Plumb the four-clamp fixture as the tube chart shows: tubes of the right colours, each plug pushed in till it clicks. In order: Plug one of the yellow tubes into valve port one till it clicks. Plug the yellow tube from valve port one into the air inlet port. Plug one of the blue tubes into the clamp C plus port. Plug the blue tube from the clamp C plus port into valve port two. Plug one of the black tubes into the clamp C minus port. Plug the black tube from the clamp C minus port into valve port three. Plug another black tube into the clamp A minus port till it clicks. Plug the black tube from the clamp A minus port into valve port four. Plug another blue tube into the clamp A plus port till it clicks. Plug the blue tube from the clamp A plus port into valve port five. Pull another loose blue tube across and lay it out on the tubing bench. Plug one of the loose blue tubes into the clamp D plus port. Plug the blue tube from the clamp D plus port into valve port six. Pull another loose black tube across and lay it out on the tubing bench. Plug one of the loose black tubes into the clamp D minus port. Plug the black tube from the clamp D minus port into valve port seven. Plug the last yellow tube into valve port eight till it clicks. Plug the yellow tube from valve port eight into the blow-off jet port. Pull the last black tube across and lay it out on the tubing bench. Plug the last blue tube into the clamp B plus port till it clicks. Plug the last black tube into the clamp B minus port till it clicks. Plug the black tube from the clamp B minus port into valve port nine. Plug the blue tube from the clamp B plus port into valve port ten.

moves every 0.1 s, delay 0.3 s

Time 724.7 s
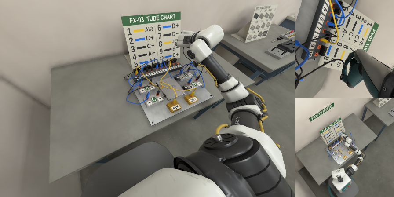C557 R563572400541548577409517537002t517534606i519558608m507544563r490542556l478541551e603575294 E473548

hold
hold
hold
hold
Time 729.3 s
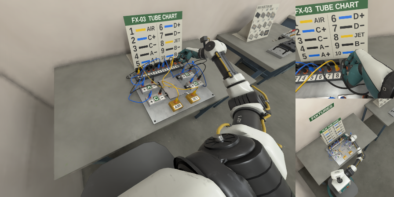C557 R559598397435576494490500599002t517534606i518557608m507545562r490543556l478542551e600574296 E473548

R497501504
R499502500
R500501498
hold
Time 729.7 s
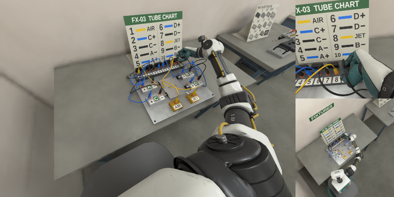C557 R558598400435576494490499599002t517534606i518557608m507545562r490543556l478542551e596577298 E473548

hold
hold
R499499499501500500500
R499500499
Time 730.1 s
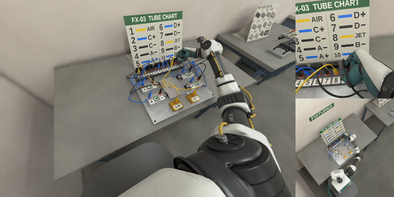C557 R558599400435576494490499599002t517534606i518557608m507545562r490543556l478542551e595578298 E473548

R499501498
R499502498
R499501499
R499500499
hold
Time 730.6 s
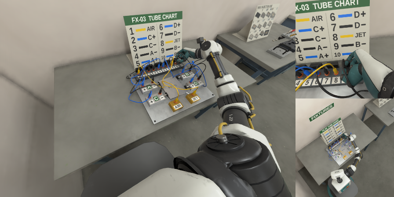C557 R558601400435576495490498599002t517534606i518557608m507545562r490543556l478542551e595578298 E473548

R500499497
hold
R500499498
R500500499
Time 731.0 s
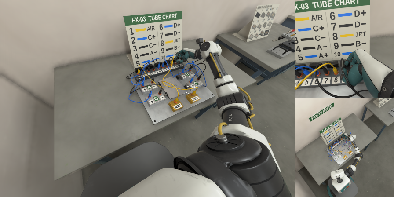C557 R558601400435576495490498599002t517534606i518557608m507545562r490543556l478542551e595579298 E473548

R499501499
R499502498t501509496i502492496
R499502498t501511495i502490495
Rt501512494i502489494
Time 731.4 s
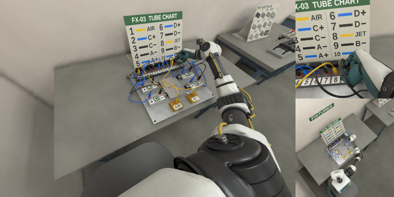C557 R558602400435576495490498599002t517534606i518557608m507545562r490543556l478542551e595579298 E473548

Rt501514493i502487493
Rt501515492i502486492
Rt501517491i503485491
hold
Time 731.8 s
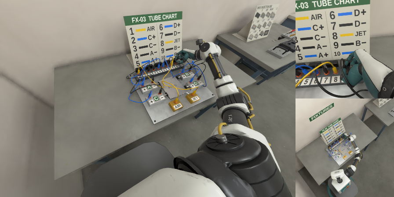C557 R558602400435576495490498599002t518534606i518557608m507545562r490543556l478542551e595579298 E473548

hold
hold
hold
R500500499
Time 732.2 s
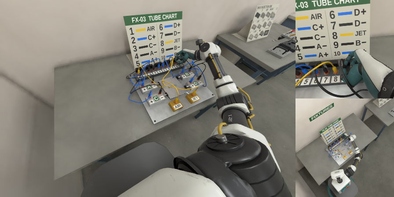C557 R558603400435576495490498599002t517534606i520557608m507545562r490543556l478542551e595579298 E473548

R500502499t503522486i503481486
R500505499i504480485
R500507499t503523485i504479485
R500509499
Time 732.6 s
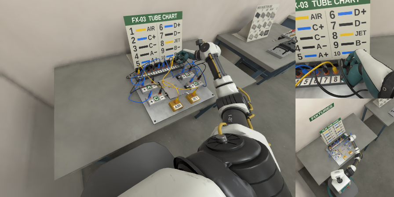C557 R558603400435576495490498599002t517534607i519557608m507545562r490543556l478542551e595579298 E473548

R500511498
R499511498
R499511498
hold
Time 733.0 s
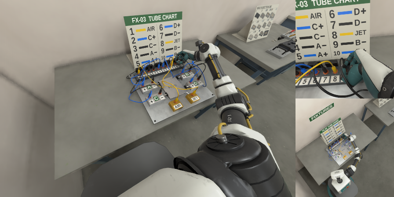C557 R558604401435576495490497599002t519534607i519557608m507545562r490543556l478542551e594580299 E473548

hold
R499504498499500500500t501518489i503484489
R499499499500500500500t500507497i501494497
R499498499t500499500i500501500
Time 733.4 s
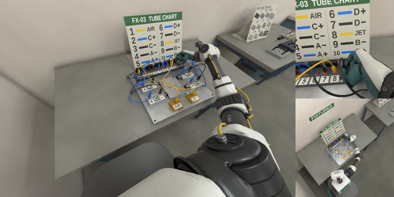C557 R558604401435576496490496599002t519534607i519557608m507545562r490543556l478542551e594580299 E473548

R499497498t500497500i499503500
R498493498500500496500t500496501i499504500
R498489498500500492500
R498486498500500490500t499500500i500503500m500499503r500499502l500499501
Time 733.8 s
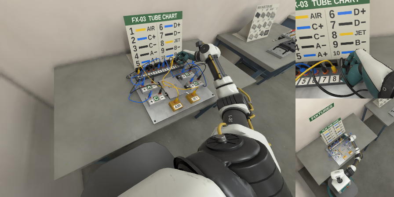C557 R558604400435576496490496599003t519533607i519557608m507545562r490543556l478542551e595579297 E473548

R499487498500501489500m500499506r500497503l501498505
R498487498500501489500r500498506l500499503
R498489498499500490500t499501499m500500506r500499504l501498505
R499492499m499500506r500500503l501499504
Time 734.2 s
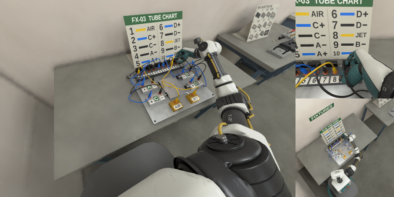C557 R558601400443582496490498599008t519530607i518561608m507545564r490542557l478542552e594579298 E473548

R499496499500500497500r500500502
Rm500500503r500500502
Rr500500502l500500502
R500498498m500500501r500500502
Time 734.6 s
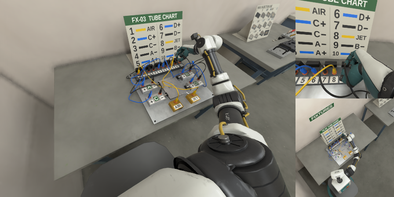C557 R558598400453588496490500600006t518531606i518562608m506544572r490540562l479539558e591580301 E473548

Rt500505500i500495500r500500503
R500498498
R500499498i500495500
Ri501495500
Ri501495500
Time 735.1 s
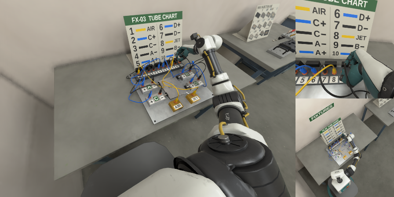C557 R558598400453588496490500600003t518534606i518560608m506544574r490540565l479539560e591580301 E473548

Rt500496500i501495499
Ri501495499
R500499498i501495499
Ri500495499
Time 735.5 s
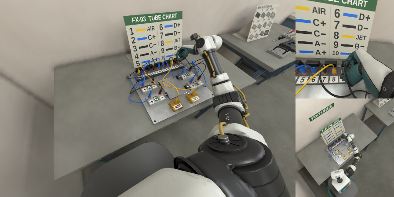C557 R558598400453588496490500600000t518537606i519555608m506544574r490540566l479539560e592580300 E473548

R499499498t500501500i500499499
R499501498t501510496i501492495m500500499r500500498l500500498
R500503499t502518491i503485489m500500497r500500497
R500504499t502522486i504481484l501500497
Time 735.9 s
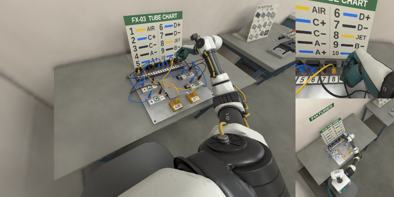C557 R558598400453588496490500600000t518533606i520551608m506544574r490540566l479539560e592580300 E473548

R500505499t502522486i504481484m500500497r500500497
R499507499m500500497r500500497l501501497
R499509499m500500497
R499509499m500500497r500500497l500500498
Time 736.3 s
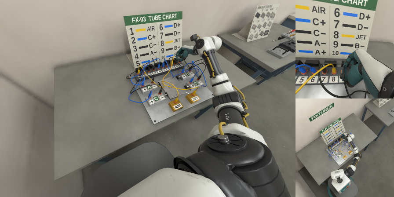C557 R558599400453588496490499600000t518536605i520549607m506544572r490540564l479539558e591580301 E473548

R500509498m500500497l500500498
R500510498m500500497r500500497l500500498
Rm500500497l500501498
Rm500500497r499501498l500501498
